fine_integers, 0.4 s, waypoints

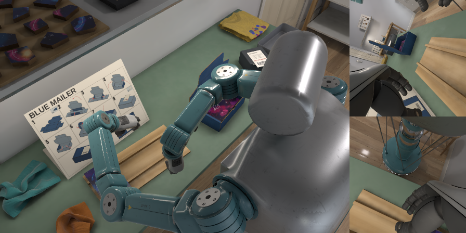R 374 78 917, 70 -25 -67, -63 25 -74, 28, tips 15 26 124, 21 68 126, 4 68 126. L 582 101 896, 35 -12 -93, 22 97 -4, 41, tips 15 -19 124, 21 -74 125, 4 -74 125. Base. Camera -47 488 1856, 44 -46 -77, -71 -70 1
37450,7773,91650,-14214,20647,-9002,2776,1513,2559,12436,2124,6838,12555,400,6832,12566,58212,10052,89557,2938,27537,-1149,4051,1534,-1893,12417,2099,-7447,12519,400,-7442,12543,0,0,0

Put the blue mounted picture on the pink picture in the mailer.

39210,13831,89618,-15166,18313,-9254,2786,1538,2548,12475,2122,6856,12559,402,6864,12582,58407,9970,88676,2915,27517,-1127,4046,1537,-1946,12431,2098,-7475,12520,399,-7439,12547,-6,-7,1
